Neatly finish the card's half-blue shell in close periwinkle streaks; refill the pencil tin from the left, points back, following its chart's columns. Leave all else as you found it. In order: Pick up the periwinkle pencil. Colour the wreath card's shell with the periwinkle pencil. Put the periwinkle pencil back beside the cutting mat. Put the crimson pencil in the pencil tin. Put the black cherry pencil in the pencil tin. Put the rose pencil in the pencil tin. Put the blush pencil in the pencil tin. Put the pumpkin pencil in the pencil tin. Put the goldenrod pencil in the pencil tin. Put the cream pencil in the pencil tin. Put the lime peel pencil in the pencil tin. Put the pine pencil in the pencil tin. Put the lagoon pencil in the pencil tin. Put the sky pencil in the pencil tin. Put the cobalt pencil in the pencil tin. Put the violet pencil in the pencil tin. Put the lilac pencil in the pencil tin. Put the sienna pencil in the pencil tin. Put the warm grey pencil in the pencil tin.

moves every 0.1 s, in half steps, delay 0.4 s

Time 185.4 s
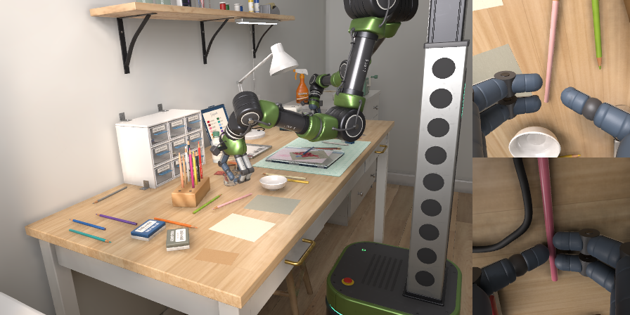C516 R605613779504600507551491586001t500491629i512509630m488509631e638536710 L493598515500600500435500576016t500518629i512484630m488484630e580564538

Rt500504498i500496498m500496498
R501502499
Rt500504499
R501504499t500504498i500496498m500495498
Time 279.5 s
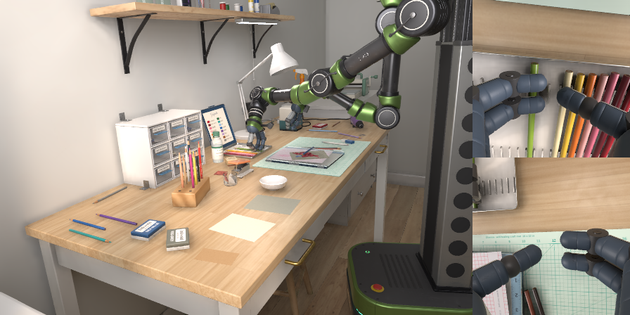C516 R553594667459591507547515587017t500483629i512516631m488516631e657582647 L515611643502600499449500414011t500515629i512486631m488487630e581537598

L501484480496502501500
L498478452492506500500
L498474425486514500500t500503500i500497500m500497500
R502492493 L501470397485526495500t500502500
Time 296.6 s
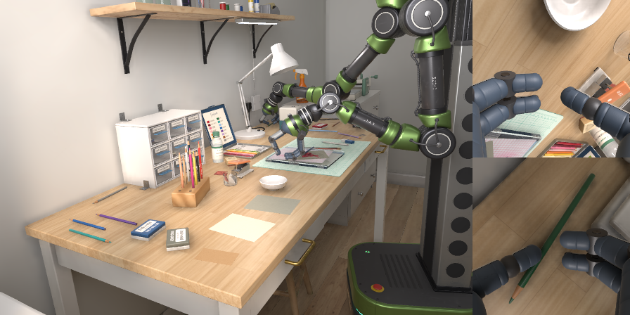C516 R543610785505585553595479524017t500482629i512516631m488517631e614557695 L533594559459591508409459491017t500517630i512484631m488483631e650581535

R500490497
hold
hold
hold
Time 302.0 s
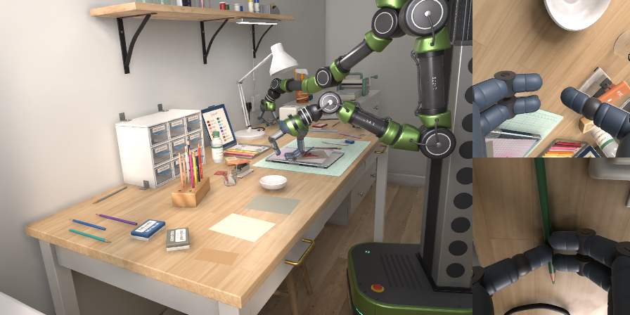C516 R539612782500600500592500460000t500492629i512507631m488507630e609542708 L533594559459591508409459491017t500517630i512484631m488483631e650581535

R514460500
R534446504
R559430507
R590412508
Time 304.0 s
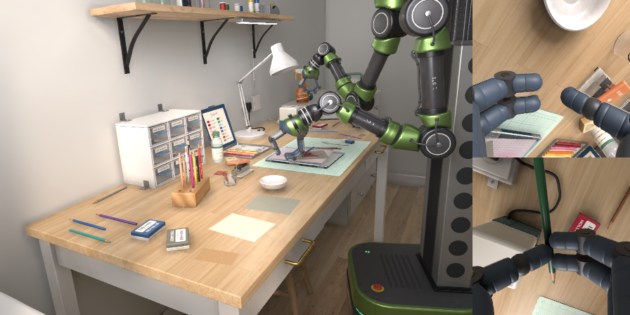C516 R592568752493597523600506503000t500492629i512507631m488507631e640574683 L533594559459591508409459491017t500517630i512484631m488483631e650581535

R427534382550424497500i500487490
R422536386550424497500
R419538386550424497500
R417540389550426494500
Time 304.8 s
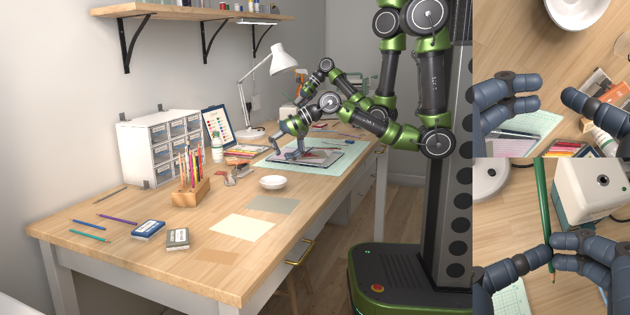C516 R569579714460574554560477576000t500492629i512507631m488507631e655582649 L533594559459591508409459491017t500517630i512484631m488483631e650581535

R402540400551428484500
R399538403551426481500
R399536405553426480500
R400534410552426476500
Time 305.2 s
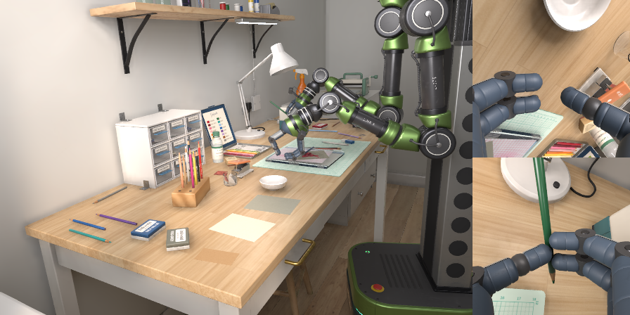C516 R553585696441561553524450583000t500492629i512507631m488507631e658582646 L533594559459591508409459491017t500517630i512484631m488483631e650581535

R400532415552426473500
R403530421550424469500
R406526427550422466500
R411522433548420463500
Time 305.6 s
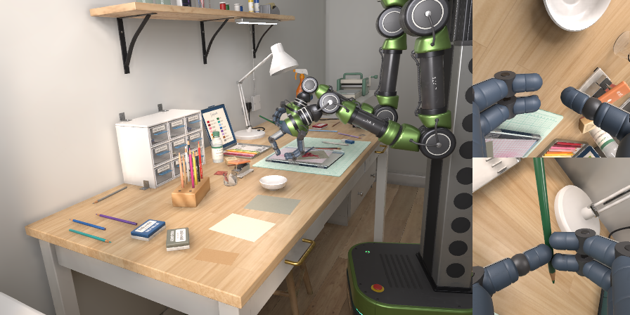C516 R535591680427553543485426566000t500492629i512507631m488507631e651582649 L533594559459591508409459491017t500517630i512484631m488483631e650581535

R414518438545420463500
R421516446541418461500
R425514453536418460500
R432510460531416457500
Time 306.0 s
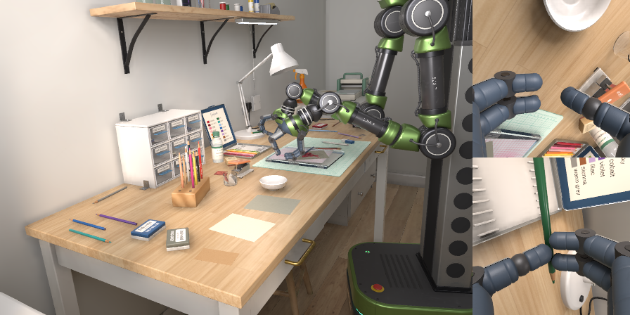C516 R519597667422557525449419527000t500492629i512507631m488507631e635579650 L533594559459591508409459491017t500517630i512484631m488483631e650581535

R439506467527416455500
R447504476521416455500
R452502482517416457500
R463502491510418458500
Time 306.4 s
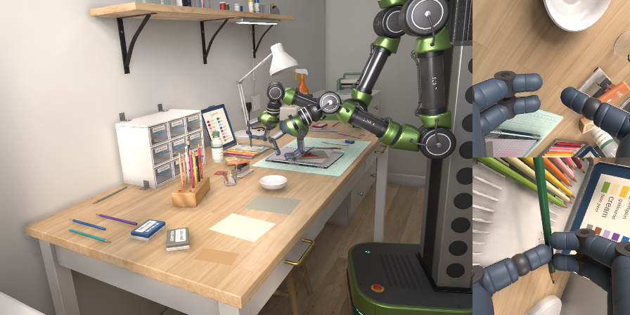C516 R506600658430571504430432481000t500492629i512507631m488507631e616573649 L533594559459591508409459491017t500517630i512484631m488483631e650581535

R473502498504422460500
R484506507499434465500
R493512510498446472500
R498518510498464480500
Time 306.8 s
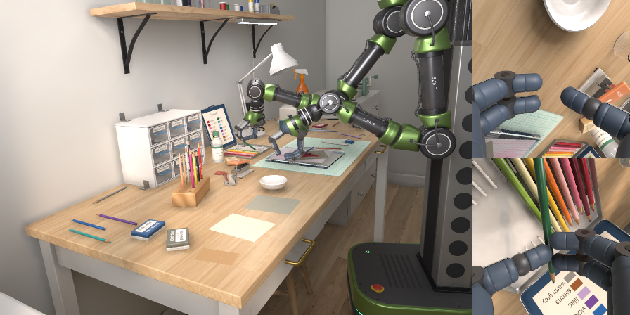C516 R498601654453587484434453441000t500492629i512507631m488507631e597561650 L533594559459591508409459491017t500517630i512484631m488483631e650581535

R503520506499478490500
R503516503
R503508500
hold
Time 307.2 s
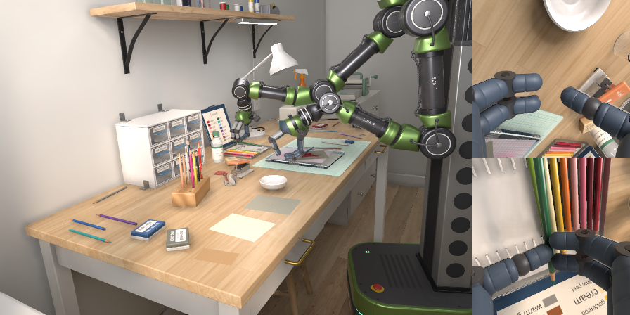C516 R496603655477593471450464421000t500492629i512507631m488507631e586550652 L533594559459591508409459491017t500517630i512484631m488483631e650581535

R503500500500500500500
Rt500513492i500486489
hold
R501502499
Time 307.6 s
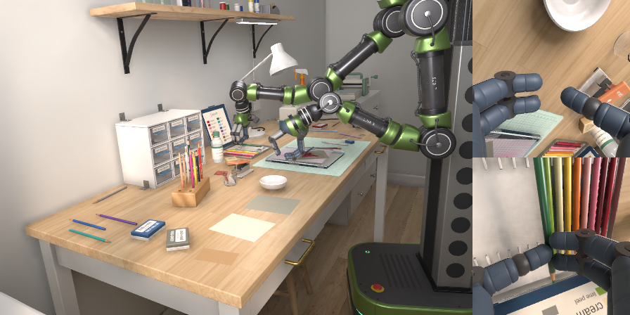C516 R496605655480593470453464419000t500492629i512507631m488507631e585549652 L533594559459591508409459491017t500517630i512484631m488483631e650581535

R501510499500502500500
R501518499499504499500t500510493i500493499m500492496
R501522501t500510493i500494499
R501522501i500493498
R501516501t500510493m500492496
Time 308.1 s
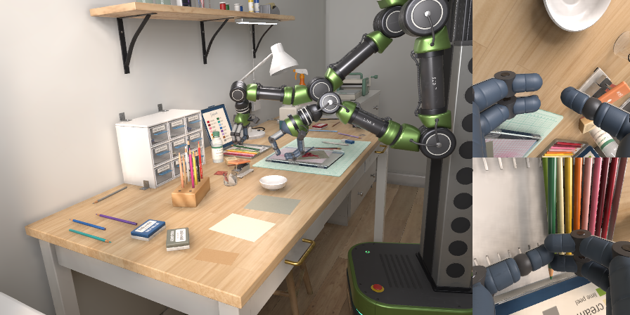C516 R496606655480593470453464419000t500497626i512501626m488502628e585549652 L533594559459591508409459491017t500517630i512484631m488483631e650581535

R503510500
R503506500t500509494i500494498m500493497
Rt500507495i500496498m500495497
Rt500499499i500503501m500503500
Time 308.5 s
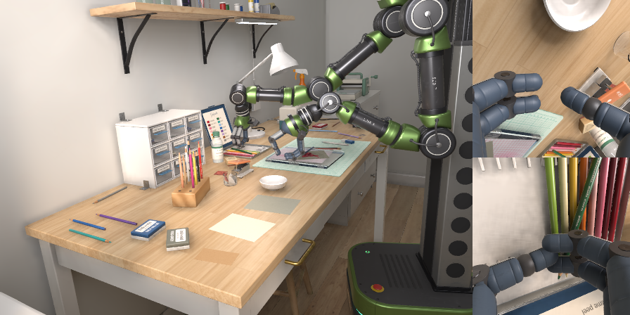C516 R496610655481593470451464420000t500497626i512501627m488502628e585549652 L533594559459591508409459491017t500517630i512484631m488483631e650581535

Rt500490501i500511502m500511501
Rt500487502i500513503m500512502
Ri500511503m500510502
hold
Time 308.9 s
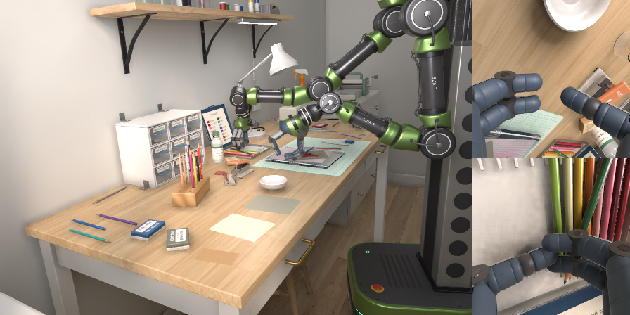C516 R496611656481593470451464420000t500497627i512501628m488502629e585549652 L533594559459591508409459491017t500517630i512484631m488483631e650581535

hold
Rt500500501
Ri500499500m500499500
Rt500501501
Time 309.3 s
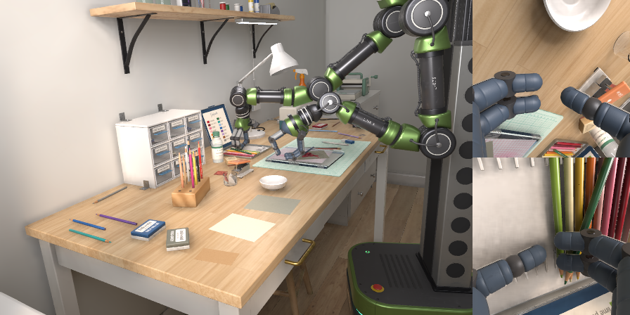C516 R496611656481593470451464420012t500485629i512513630m488514631e585549652 L533594559459591508409459491017t500517630i512484631m488483631e650581535

Rt500501500
hold
hold
Ri500501500m500501500
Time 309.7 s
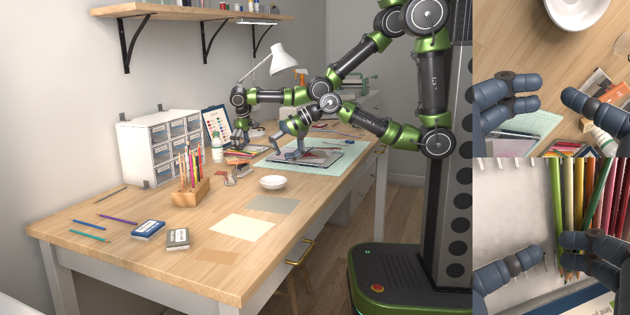C516 R496611656481593470451464420013t500484630i512514631m488514631e585549652 L533594559459591508409459491017t500517630i512484631m488483631e650581535

hold
hold
R501498501
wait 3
R503488500
R503476500t500497500i500502500m500502500
R503466500
R503464500
R501468499
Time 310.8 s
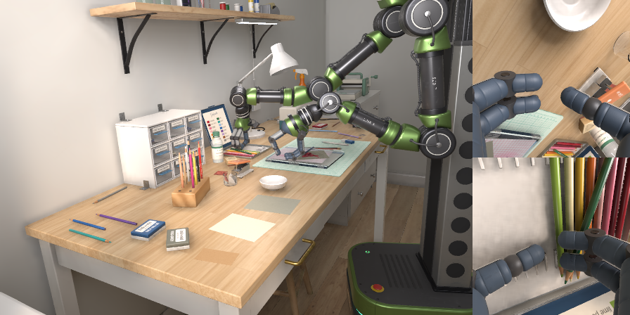C516 R496611656481593470451464420013t500485630i512515631m488515631e585549652 L533594559459591508409459491017t500517630i512484631m488483631e650581535

R501474499
hold
hold
hold
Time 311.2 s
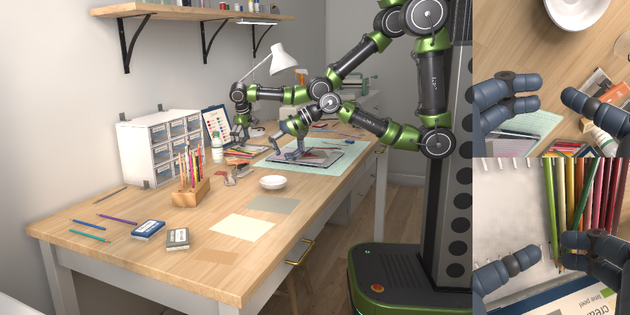C516 R496606656480593470451464420017t500482630i512516631m488516631e585549652 L533594559459591508409459491017t500517630i512484631m488483631e650581535

hold
R494492497501504501500
R486486494501510501500
R475484488503526506500
R471488484503544511500
R471494481502564517500
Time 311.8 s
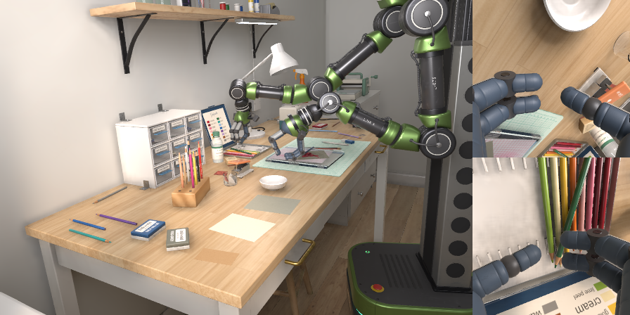C516 R496604656481593470451464420017t500482630i512516631m488516631e585549652 L533594559459591508409459491017t500517630i512484631m488483631e650581535

R475496480502580520500
R481498480498588521500
R488500478494592520500
R495500483487592518500
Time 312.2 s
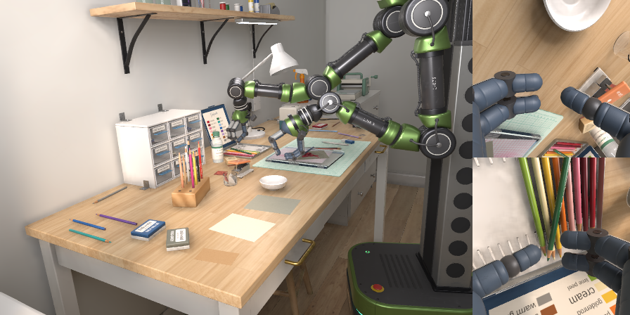C516 R492602654472593475440463429017t500482630i512516631m488516631e583547651 L533594559459591508409459491017t500517630i512484631m488483631e650581535

R499500484483594517500
R503498486477594514500
R506498486474594511500
R510498488469592508500
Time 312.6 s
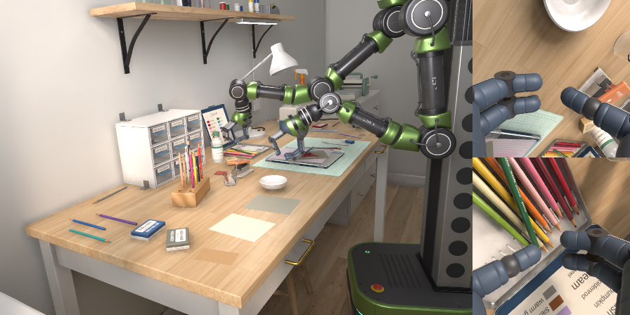C516 R488602651454588493418454465017t500482630i512516631m488516631e586550648 L533594559459591508409459491017t500517630i512484631m488483631e650581535

R512498489464592506500
R513498490460592502500
R514496492458594499500
R516494493456594495500
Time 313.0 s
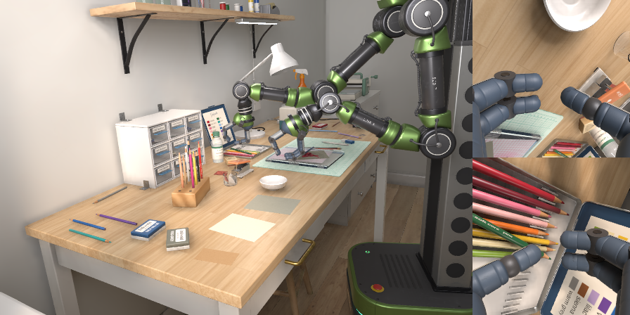C516 R488602648448585509417447517017t500482630i512516631m488516631e589554647 L533594559459591508409459491017t500517630i512484631m488483631e650581535

R517494495456594492500
R517496495456594489500
R518494496455594488500
R517494498458594485500
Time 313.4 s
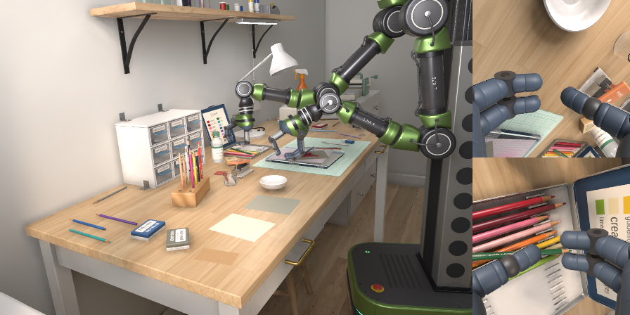C516 R490601647454587517441455567017t500482630i512516631m488516631e591556648 L533594559459591508409459491017t500517630i512484631m488483631e650581535

R516494499459594483500
R513496499462594481500
R513496499467594479500
R510498499471592481500
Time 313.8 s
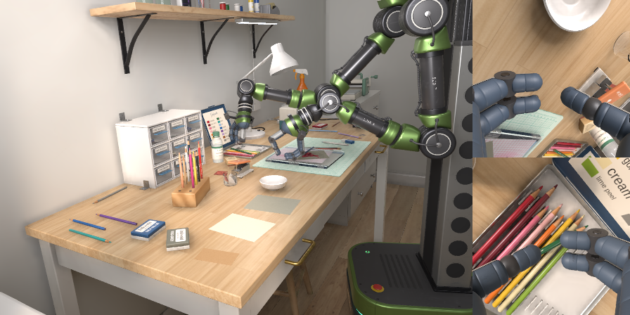C516 R493601646468594515484479596017t500482630i512516631m488516631e593557651 L533594559459591508409459491017t500517630i512484631m488483631e650581535

R507500502476588481500
R503502503482576484500
R500506503489562486500
R499510501493544490500
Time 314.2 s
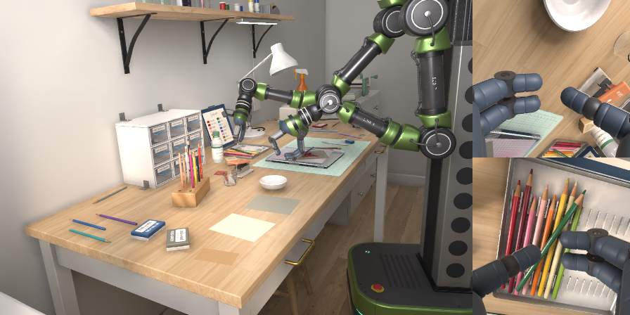C516 R495601646486599508536498593017t500482630i512516631m488516631e595559652 L533594559459591508409459491017t500517630i512484631m488483631e650581535

R499512499496530493500
hold
hold
hold
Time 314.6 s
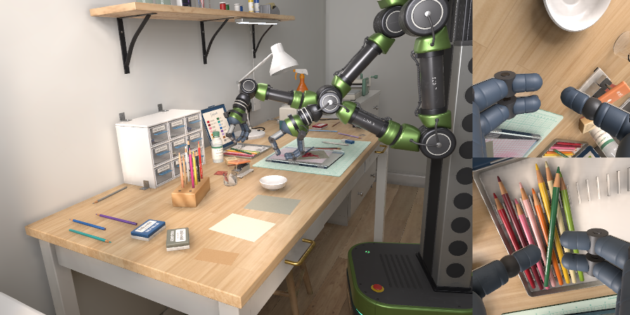C516 R495601646498600501571501570017t500482630i512516631m488516631e595559652 L533594559459591508409459491017t500517630i512484631m488483631e650581535

hold
R504510499
R506522497
R507532496500502500500
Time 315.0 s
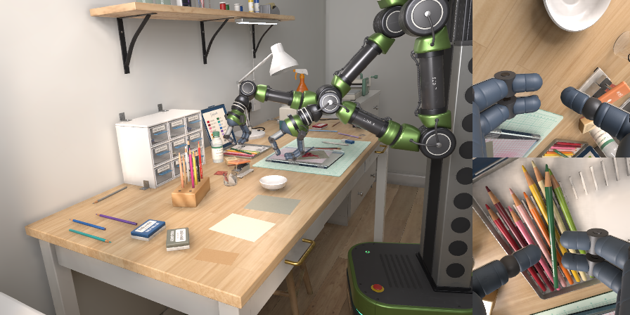C516 R495603646500600500578500563017t500482630i512516631m488516631e594558651 L533594559459591508409459491017t500517630i512484631m488483631e650581535

R506532494
R504528496
R503520497
R503512500
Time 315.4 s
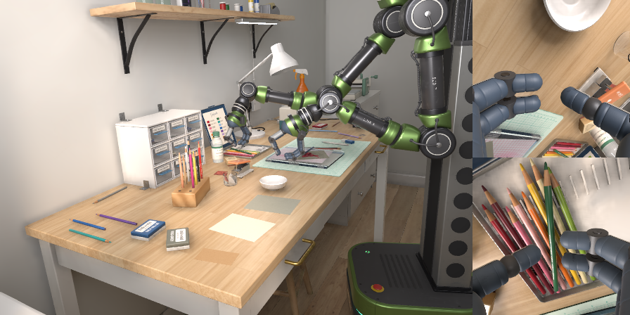C516 R496606646500600500578500563017t500482630i512516631m488516631e595559651 L533594559459591508409459491017t500517630i512484631m488483631e650581535

hold
hold
hold
Rt500505500i500495500m500495500
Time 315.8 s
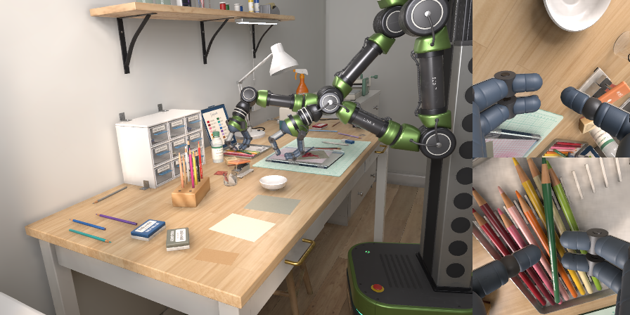C516 R496610645500600500578500562017t500482630i512516631m488516631e596560651 L533594559459591508409459491017t500517630i512484631m488483631e650581535

hold
Rt500505500i500495500m500495500
Rt500505500i500495500m500495500
Rt500505500i500495500m500495500
Rt500505500i500495500m500495500
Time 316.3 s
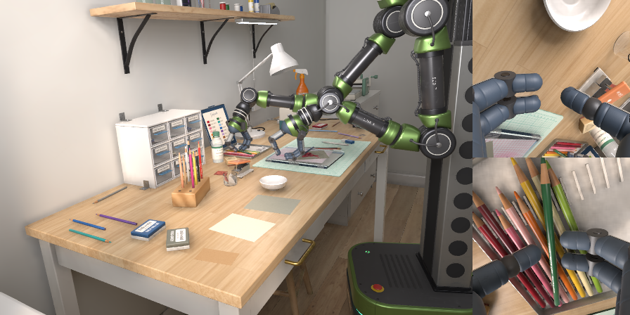C516 R496610645500600500578500562013t500484630i512514631m488514631e596560651 L533594559459591508409459491017t500517630i512484631m488483631e650581535

Rt500505500i500495500m500495500
Rt500503498i500498498m500498498
R501502499
R501504499i500498497m500498497
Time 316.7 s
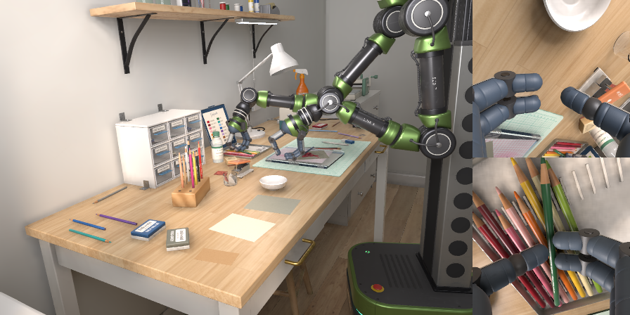C516 R496610645500600500578500562001t500490630i512509631m488509631e596560651 L533594559459591508409459491017t500517630i512484631m488483631e650581535

R501504499
Rt500501499
hold
hold
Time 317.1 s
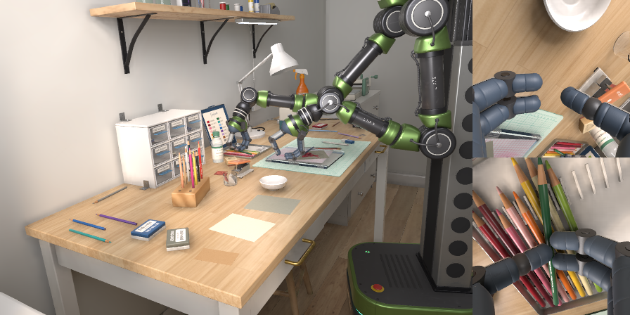C516 R496610645500600500578500562000t500492629i512508631m488508631e596560651 L533594559459591508409459491017t500517630i512484631m488483631e650581535

hold
hold
hold
hold
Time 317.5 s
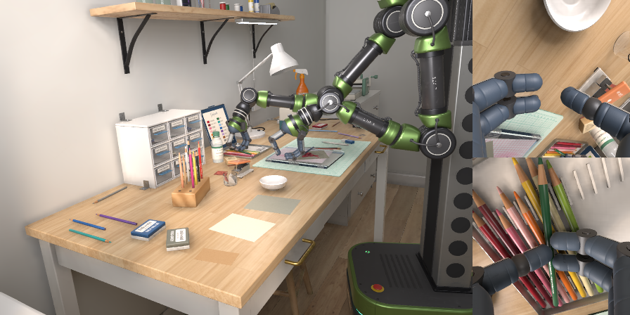C516 R496610645500600500578500562000t500492628i512508630m488508630e596560651 L533594559459591508409459491017t500517630i512484631m488483631e650581535

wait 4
R503500500t500501500m500498499
R503498500i500499500m500499500
Rt500499500i500501500m500501500
Rt500498500i500502500m500502500
Rt500496500i500503500m500504500
R501498501t500501500i500498499m500498499
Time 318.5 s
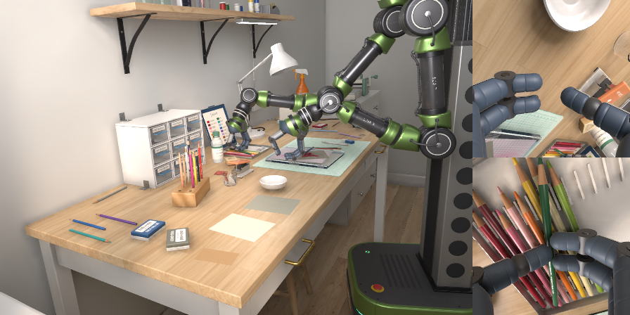C516 R496610645500600500578500562000t500492628i512508630m488508630e596560651 L533594559459591508409459491017t500517630i512484631m488483631e650581535

Rt500503499i500496499m500496499
Rt500504499
Rt500498502i500498501m500498501
Rt500502499i500498499m500498499
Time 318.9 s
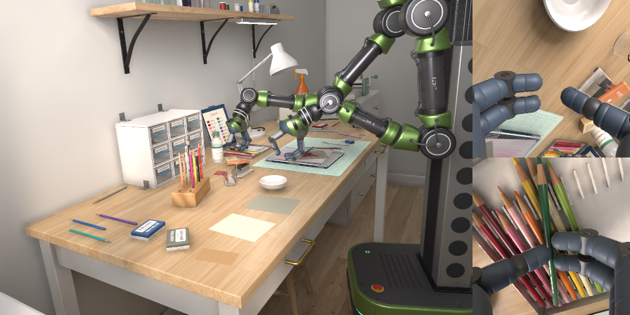C516 R496610645500600500578500562003t500490628i512510630m488510630e596560651 L533594559459591508409459491017t500517630i512484631m488483631e650581535

Rt500505497i500496498m500496498
Rt500503498i500499499m500499499
R503502500i500498499m500498499
Rt500504498
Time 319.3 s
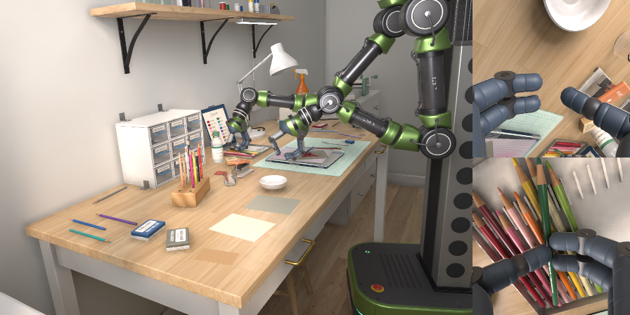C516 R496610645500600500578500562000t500491629i512507630m488507630e596560651 L533594559459591508409459491017t500517630i512484631m488483631e650581535

hold
Rt500505498i500497499m500497499
hold
Rt500506497i500496498m500496498
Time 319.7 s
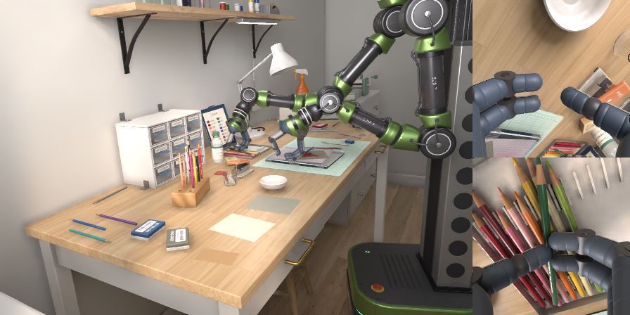C516 R496610645500600500578500562000t500491628i512507630m488507630e596560651 L533594559459591508409459491017t500517630i512484631m488483631e650581535

R503504500
Rt500507496i500495497m500495497
hold
hold
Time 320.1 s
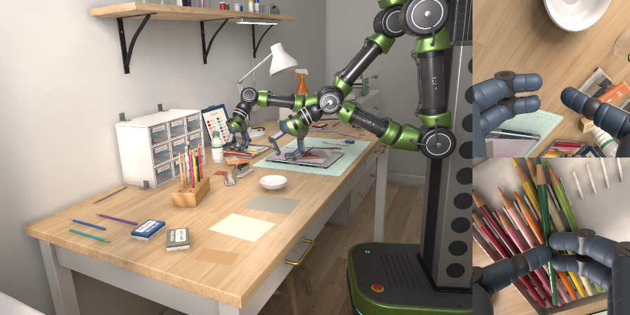C516 R496610645500600500578500562000t500492628i512507630m488507630e596560651 L533594559459591508409459491017t500517630i512484631m488483631e650581535

Rt500508495i500494497m500494497
hold
Rt500509494i500493496m500493496
hold
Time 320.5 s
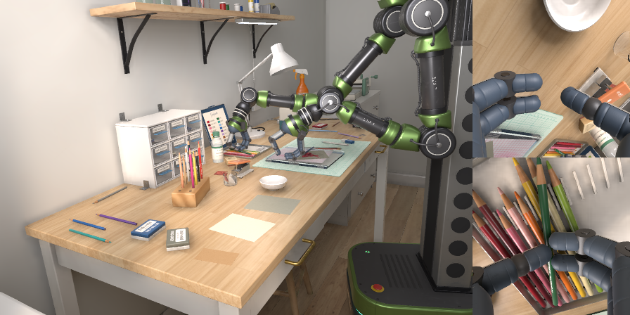C516 R496610645500600500578500562000t500492628i512507630m488507630e596560651 L533594559459591508409459491017t500517630i512484631m488483631e650581535

Rt500510493i500492496m500492496
hold
Rt500511492i500491495m500491495
hold
Rt500512492
Rt500513491i500490494
hold
Rt500514490i500489494m500490494
hold
R503502500
R503500500
R503496500
R503490500
R503484500
R503474500
R503468500
R504468502499498501500
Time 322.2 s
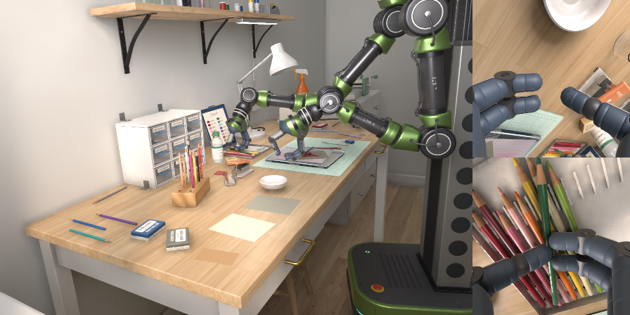C516 R496610645500600500578500562000t500492628i512507630m488507630e596560651 L533594559459591508409459491017t500517630i512484631m488483631e650581535

R507472504499496501500
R512484510496486507500
R521494516493476513500
R528502523485464519500
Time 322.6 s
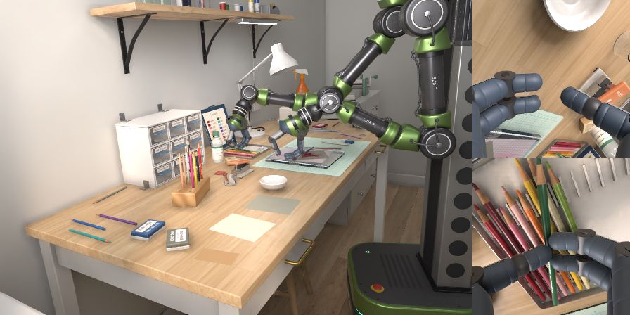C516 R496606645500600500578500562000t500492628i512507630m488507630e596560651 L533594559459591508409459491017t500517630i512484631m488483631e650581535

R528502529478456521500
R525502535476456518500
R516500537477464514500
R511508531484476510500
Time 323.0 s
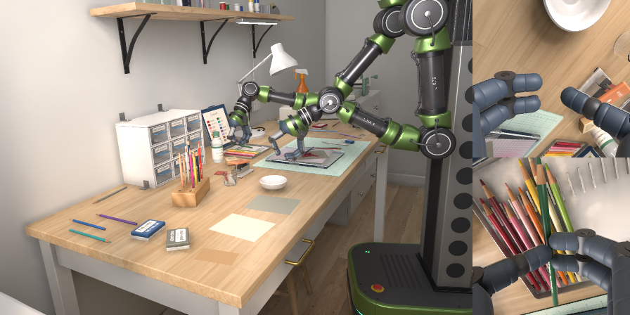C516 R498604647496600497572505569000t500492628i512507630m488507630e599562653 L533594559459591508409459491017t500517630i512484631m488483631e650581535

R505514520
R505512509496494501500
hold
R503500500
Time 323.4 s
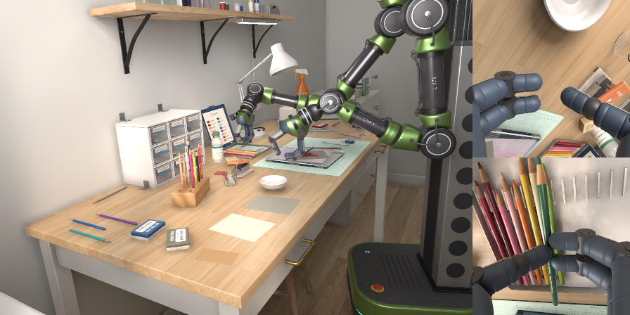C516 R501604652488598483553521582000t500492628i512507630m488507630e601563659 L533594559459591508409459491017t500517630i512484631m488483631e650581535

hold
hold
R501508499500502500500
R503516500
